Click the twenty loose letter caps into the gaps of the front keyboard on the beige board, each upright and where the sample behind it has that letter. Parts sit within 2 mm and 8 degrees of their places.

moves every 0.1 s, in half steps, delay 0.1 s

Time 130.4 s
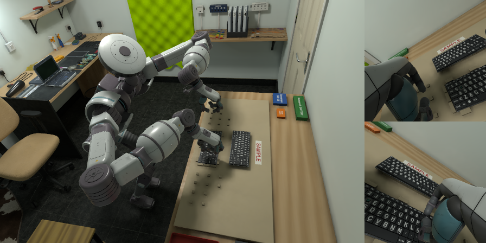C540 R512728456499600499595500468001t524543633i527572635m508555578e407672376 L518709514499600499401499515005t524460633i526424636m509446593e515658630

R526498618502498499500e618470549 L513498575
R524504610e609476550 L514500577e465508583
R522508595e596480550 L514502577499500498500
R515516570 L513500573
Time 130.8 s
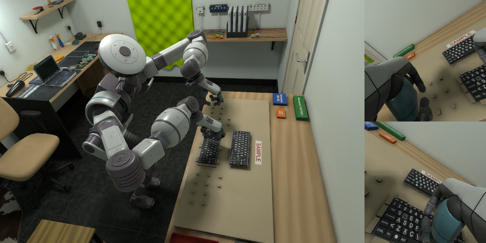C540 R517729481499600499595500469001t524543633i527572635m508555578e436665388 L522709531499600499401499515005t524460633i526424636m509446593e507661651

R508522542 L510500568
R503526521 L509500555
R502520505 L506500539502500499500
R501514502 L504500524
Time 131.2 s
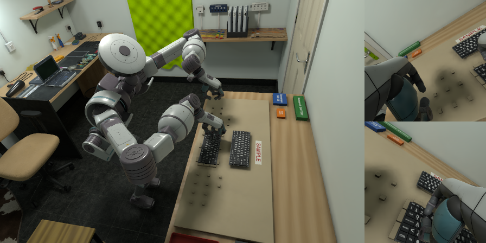C540 R519733487499600499595500469001t524543633i527572635m508555578e442666391 L523709542500600499401500515005t524460633i526424636m509446593e501664661

R500510500 L503500516
R500508500 L502500510
hold
hold
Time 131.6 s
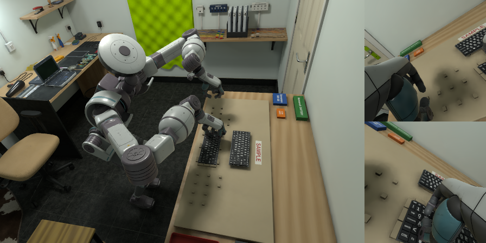C540 R519735487499600500595500469001t524543633i527572635m508555578e443667391 L524709545500600499401500515005t524460633i526424636m509446593e499665665

hold
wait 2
Rt500502499i501498499
Rt500501500i500499500
R499500498t500499500i500501500
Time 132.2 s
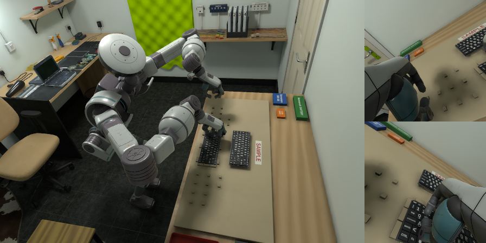C540 R519735487499600500595500469001t524543633i527572635m508555578e442667391 L524709545500600499401500515005t524460633i526424636m509446593e499665665

hold
Rt500498500i500502500
R498498501t500498500i499504500m500499505
R498492501501500502500m500498509
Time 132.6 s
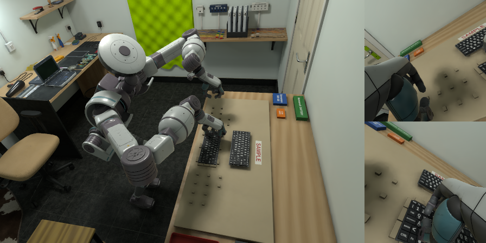C540 R519735487499600500595500469003t524541633i527574635m508555579e442667391 L524709545500600499401500515005t524460633i526424636m509446593e499665665

R495486502500500504500m500499511
R483488501501500508500
R472494501503500512500m500501505e489488494
R478498499
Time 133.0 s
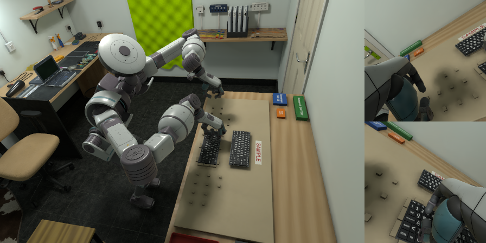C540 R517733487497600500595503469004t524540633i526577636m508554589e442666391 L524709545500600499401500515005t524460633i526424636m509446593e499665665

Rm500500502
Rm500500502
R500502500
hold
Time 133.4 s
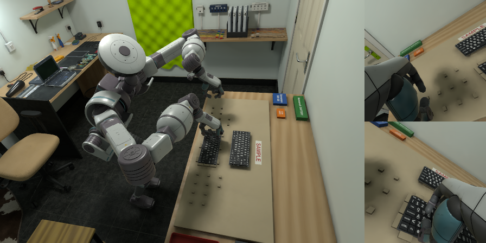C540 R514733487493600501595507469005t524540633i526577636m508554592e441665391 L524709545500600499401500515005t524460633i526424636m509446593e499665665

L500500500
hold
R500508500
R502518499
R502524499
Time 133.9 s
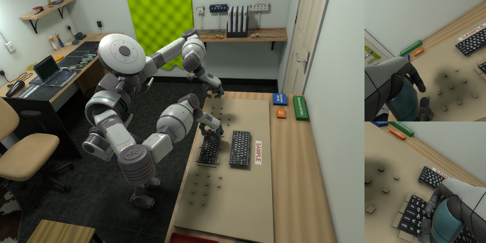C540 R514733487493600501595507469005t524540633i526577636m508554593e441665391 L524709545500600499401500515005t524460633i526424636m509446593e499665665

R500522500
R498520501
R498516501501500502500
R498508501i499501503
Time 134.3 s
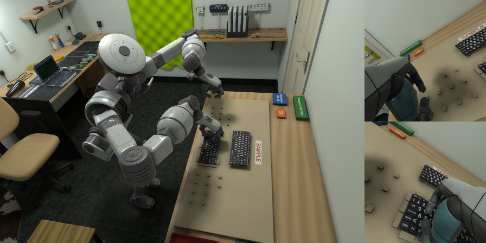C540 R514735486494600501595506468004t524540633i527575633m508554593e441667390 L524709545500600499401500515005t524460633i526424636m509446593e499665665

R498496501i499502503
R498480501i499502503
R498466501i499502502e497478503
R498462501i500500501e495474502
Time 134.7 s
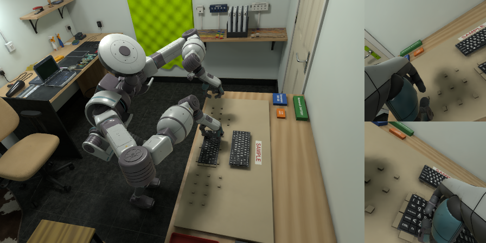C540 R514733487493600502595507469005t524540633i526577636m508554593e440665390 L524709545500600499401500515005t524460633i526424636m509446593e499665665

R499468503i500499499 Le499496498
R500480500
R502484499
hold
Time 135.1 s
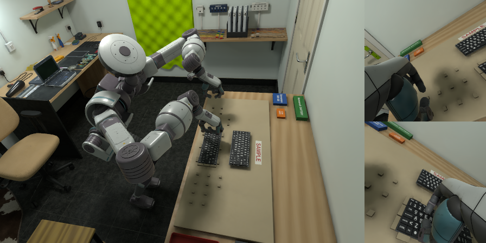C540 R514727487493600502595507468005t524540633i526576636m508554593e440662391 L524709545500600499401500515005t524460633i526424636m509446593e499664665

hold
hold
R500488500t500498500i500502500 Lt500502500i500498500
R500472500t500495500i499505500 Lt500505500i500495500
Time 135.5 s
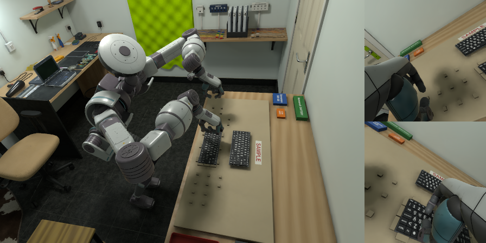C540 R514726487493600502595507468005t524540633i526576635m508554593e439662391 L524709545500600499401500515005t524460633i526424635m509446593e499664665

R498452501499500498500t500491501i499508500 Lt500509501i499491500
R497436497498500496500t500490501i499510500 Lt500510501i499490500
R494420492t500489501i499511500 Lt500511500i498489499
R488414483498500496500t500491501i499509501e468464492 Lt500509501i499491501
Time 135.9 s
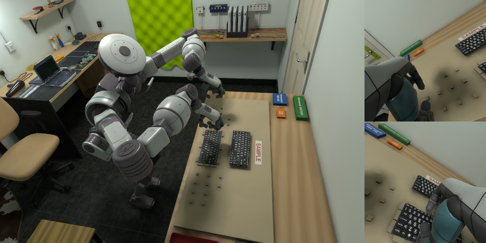C540 R514716486495600501595505468019t524531634i525586635m508554593e438659391 L524709545500600499401500515019t524470634i525414635m509446593e499664665

R478426464498500496500e447474479
R467446445498502496500e428492466
R463472435498502496500
R466490437498500496500e429530463
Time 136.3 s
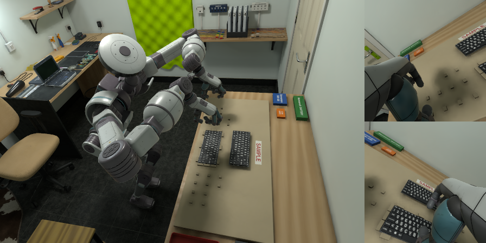C540 R508703477498600500595502468030t524523635i524593636m508554593e425655385 L524709545500600499401500515030t524477635i525407636m509446593e499664665

R472500451499500498500e448540471
R480502465e464536479
hold
R498500495
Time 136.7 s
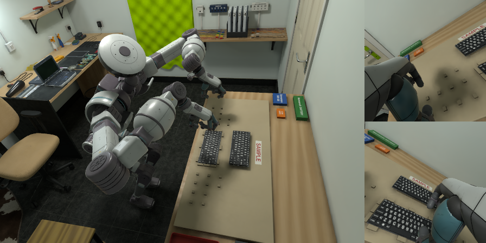C540 R504703469499600500595501468030t524523635i524593636m508554593e416662380 L524709545500600499401500515030t524477635i525407636m509446593e499664665

hold
hold
hold
hold
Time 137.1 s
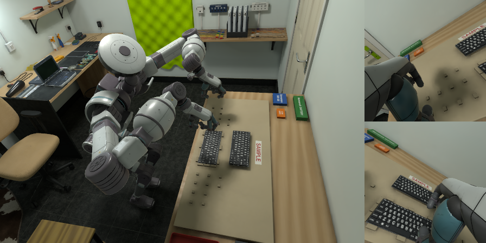C540 R504702469499600500595501468030t524523635i524593636m508554593e416662380 L524709545500600499401500515030t524477635i525407636m509446593e499664665

hold
hold
hold
hold
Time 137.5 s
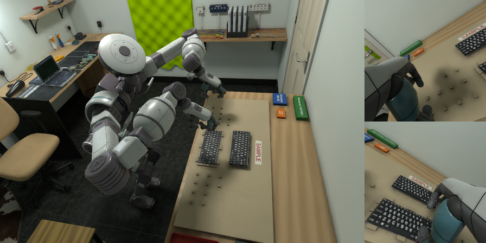C540 R504702469499600500595501468030t524523635i524593636m508554593e416662380 L524709545500600499401500515030t524477635i525407636m509446593e499664665

hold
hold
hold
hold
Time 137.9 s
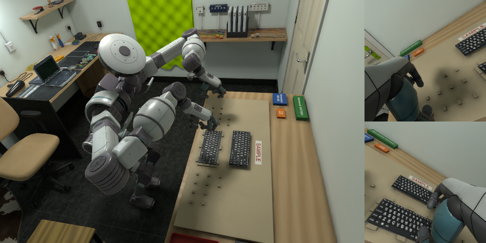C540 R504702469499600500595501468030t524523635i524593636m508554593e416661380 L524709545500600499401500515030t524477635i525407636m509446593e499664665

done
